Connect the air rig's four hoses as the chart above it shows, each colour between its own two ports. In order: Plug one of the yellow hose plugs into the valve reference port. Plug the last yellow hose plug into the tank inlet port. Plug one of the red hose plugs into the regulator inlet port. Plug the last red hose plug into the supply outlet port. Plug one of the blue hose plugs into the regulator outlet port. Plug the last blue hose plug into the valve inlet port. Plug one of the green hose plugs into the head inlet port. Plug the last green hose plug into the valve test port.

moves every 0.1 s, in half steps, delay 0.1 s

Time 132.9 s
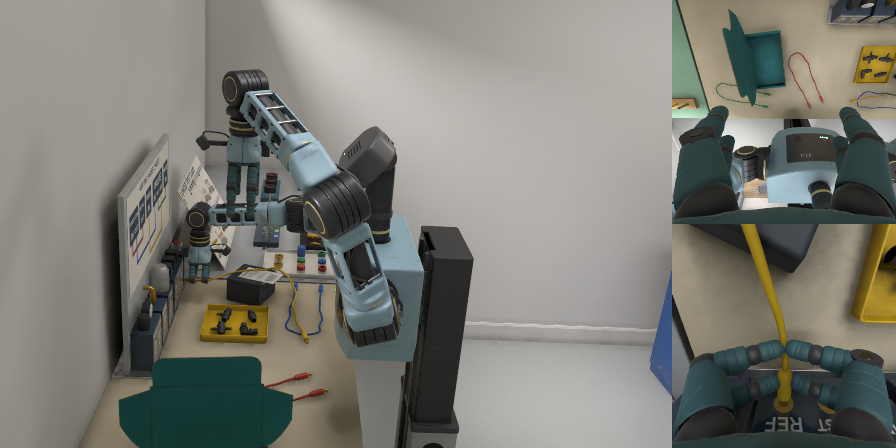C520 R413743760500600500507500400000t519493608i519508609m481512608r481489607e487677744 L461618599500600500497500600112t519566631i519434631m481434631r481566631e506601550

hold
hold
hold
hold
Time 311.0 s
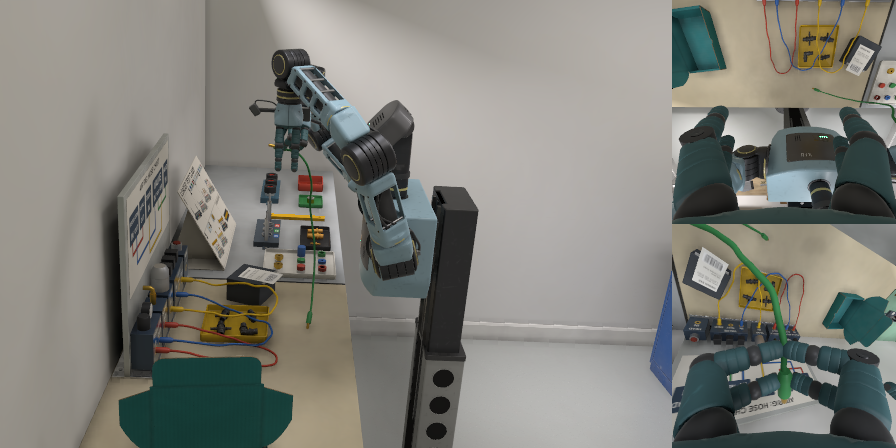C520 R474635735477591465534474410000t519494607i519505607m481512608r481489607e498635811 L478618679500600500497500600112t519566631i519434631m481434631r481566631e523602630

R476632564520512484500
R469630565519514486500
R461628565519514486500
R455624566519514486500
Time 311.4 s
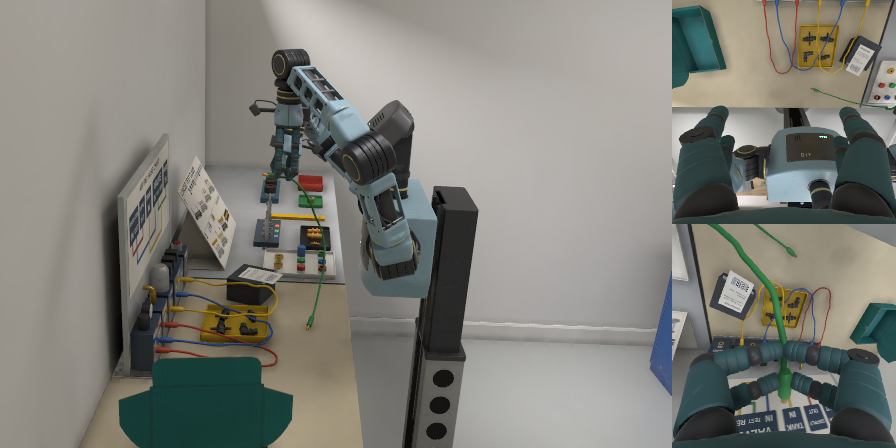C520 R470658746483596476525481405000t519494607i519505607m481512608r481489607e502645820 L478618679500600500497500600112t519566631i519434631m481434631r481566631e523602630

R448622568519514486500
R440618569519514486500
R436616568519514486500
R432616567517514487500e496530501
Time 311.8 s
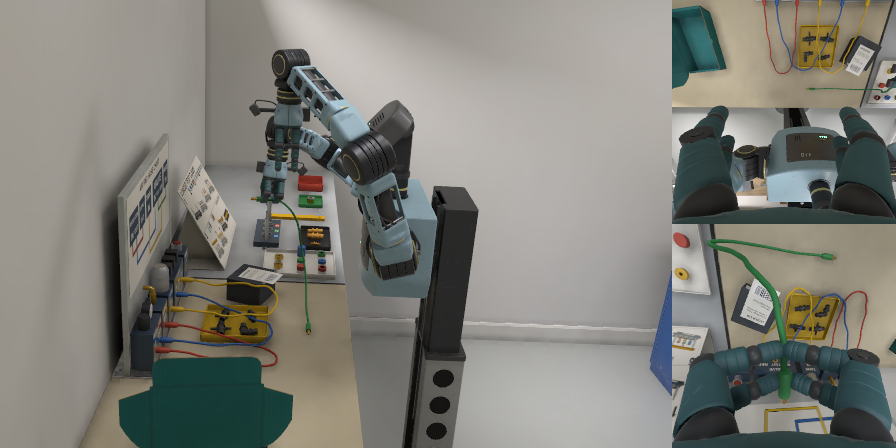C520 R463676756489598486518488402000t519494607i519505607m481512608r481489607e504654824 L478618679500600500497500600112t519566631i519434631m481434631r481566631e523602630

R432618565517512487500
R430618565514510491500
R427618560512508492500
R424618555
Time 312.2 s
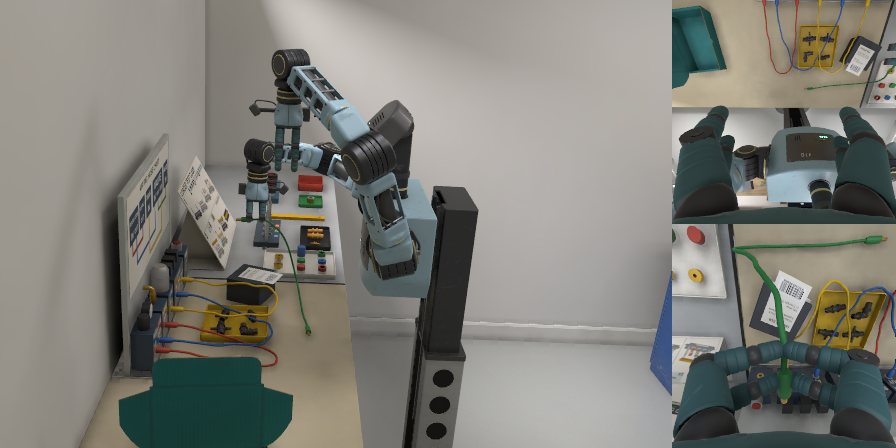C520 R452695768497600496510496401000t519494607i519505607m481512608r481489607e504659824 L478618679500600500497500600112t519566631i519434631m481434631r481566631e523602630

R422620546
R422620538
R422616530e461528471
R427608523
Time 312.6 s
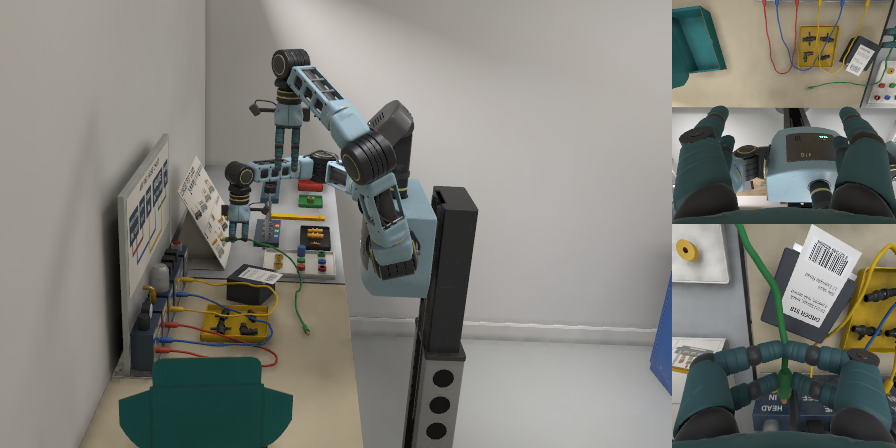C520 R438718777501600499507499400000t519494607i519505607m481512608r481489607e500665822 L478618679500600500497500600112t519566631i519434631m481434631r481566631e523602630

R433596516
R445582508
R452570502
R459552499
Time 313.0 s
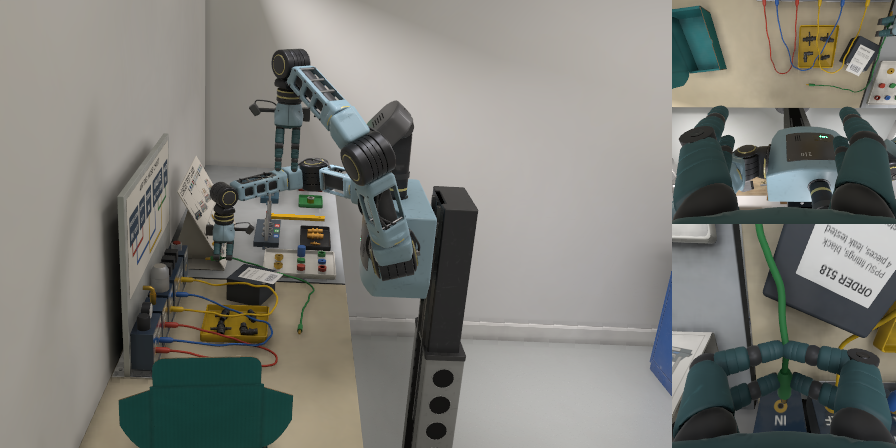C520 R428734781501600500507499400000t519494607i519505607m481512608r481489607e494670817 L478618679500600500497500600112t519566631i519434631m481434631r481566631e523602631

R466538497
R477520495
hold
R497502497
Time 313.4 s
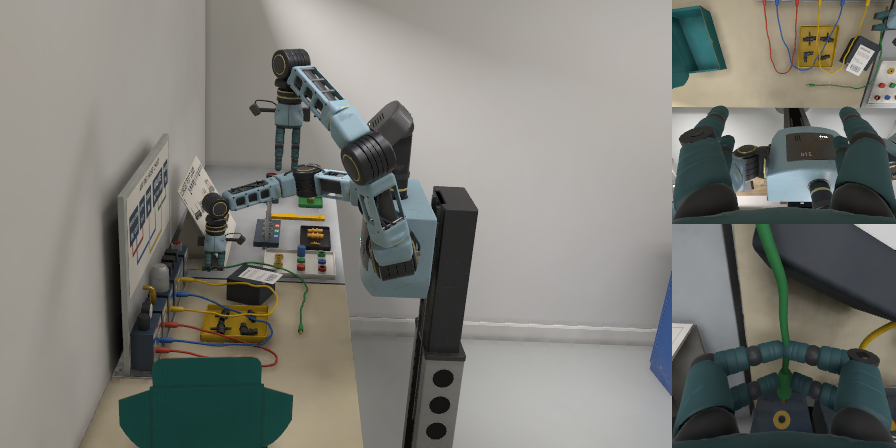C520 R421742781500600500507500400000t519494607i519505607m481512608r481489607e490673812 L478618679500600500497500600112t519566631i519434631m481434631r481566631e523602631

hold
hold
hold
hold
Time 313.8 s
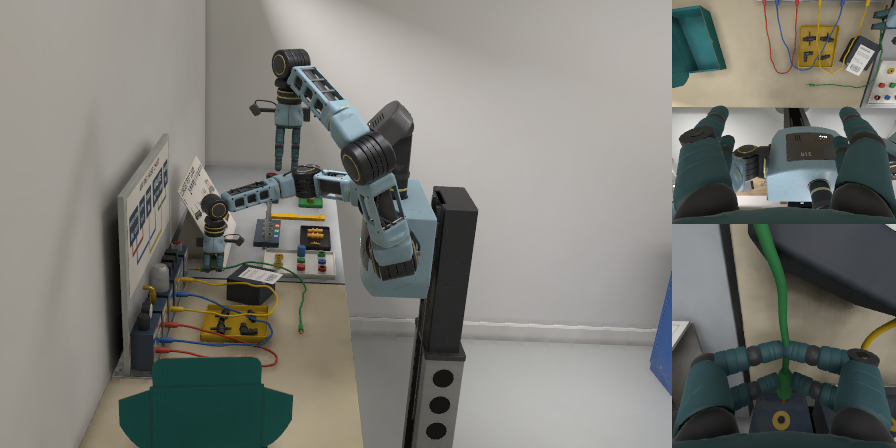C520 R420743781500600500507500400000t519494607i519505607m481512608r481489607e489674812 L478618679500600500497500600112t519566631i519434631m481434631r481566631e523602631

hold
R500496498
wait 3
R490500500501502506500
R479500502502500511500
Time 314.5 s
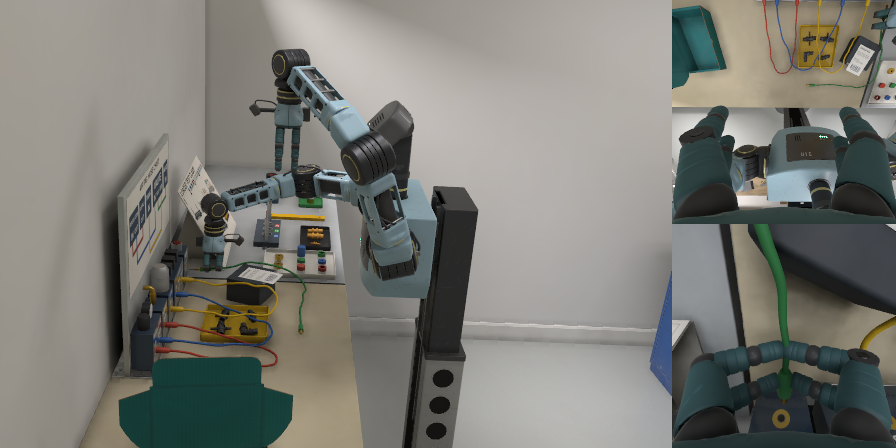C520 R420743781500600500507500400000t519494607i519505607m481512608r481489607e489674812 L478618679500600500497500600112t519566631i519434631m481434631r481566631e523602631

R471500502501500513500
R469500501500500510500
R473500500
R480498500499500504500
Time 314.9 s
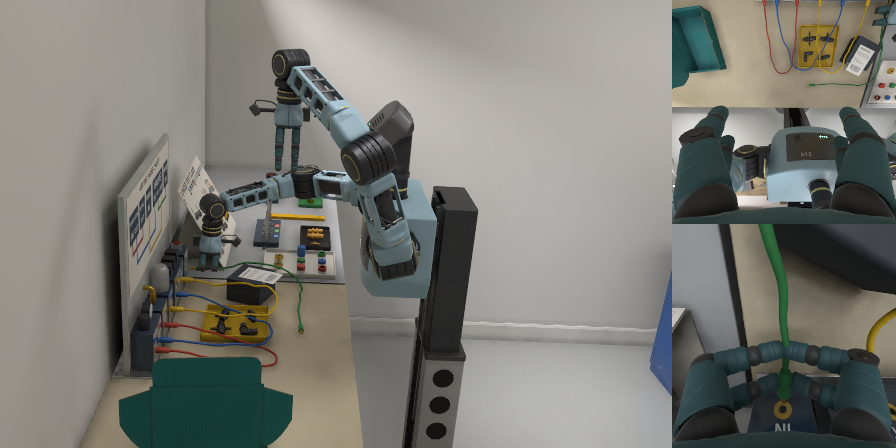C520 R416743781494600500507501400000t519494607i519505607m481512608r481489607e488674811 L478618679500600500497500600112t519566631i519434631m481434631r481566631e523602631

R482498498
R484498497
R484500497
R484500497
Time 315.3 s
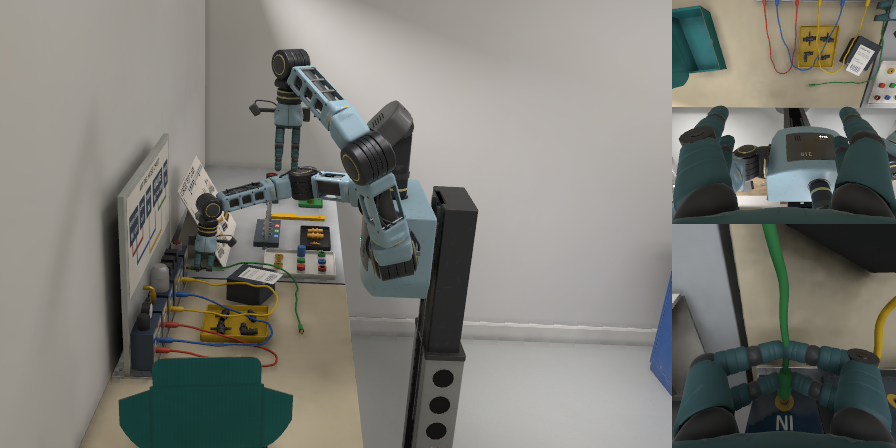C520 R412743781493600500507500400000t519494607i519505607m481512608r481489607e487674808 L478618679500600500497500600112t519566631i519434631m481434631r481566631e523602631

R486500497r500523476
hold
R490500498
hold
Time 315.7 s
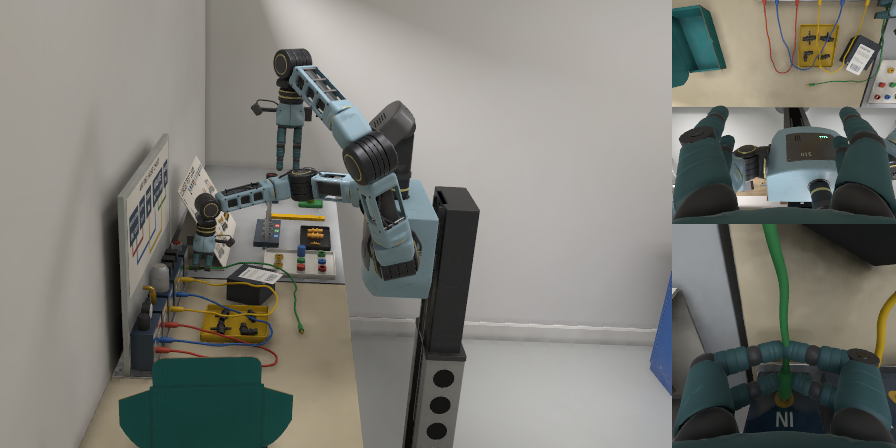C520 R411743781492600500507500400000t519494607i519505607m481512608r481489607e485675806 L478618679500600500497500600112t519566631i519434631m481434631r481566631e523602631

hold
hold
hold
hold
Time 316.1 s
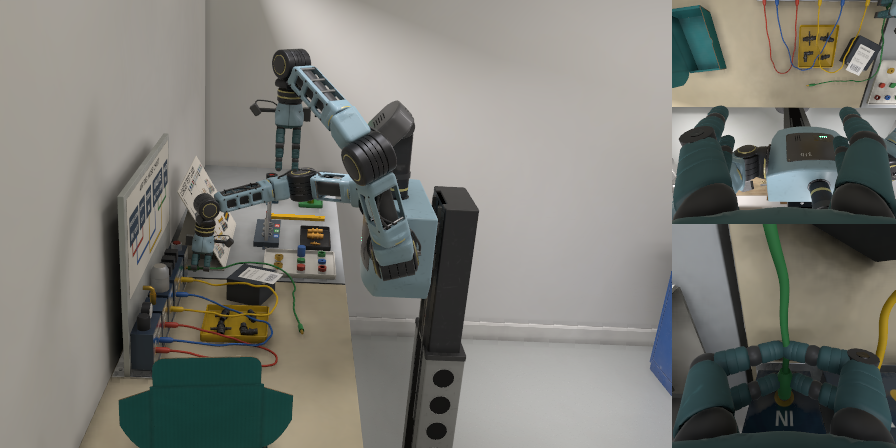C520 R410743781492600500507500400000t519494607i519505607m481512608r481489607e485675806 L478618679500600500497500600112t519566631i519434631m481434631r481566631e523602631

R492498498
R486498497
R480498498
R476500497
R472500498
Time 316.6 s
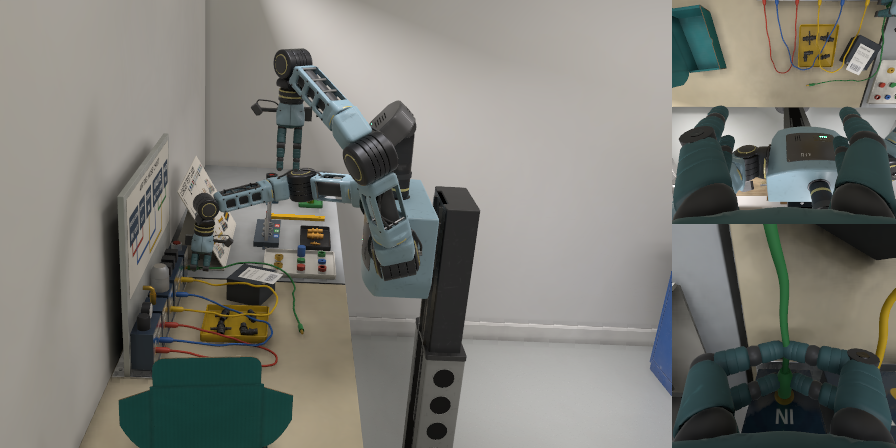C520 R410743781492600500507500400000t519494607i519505607m481512608r481489607e484675805 L479618679500600500497500600112t519566631i519434631m481434631r481566631e523602631

R470500497
R470500497
R478500497
R490500498
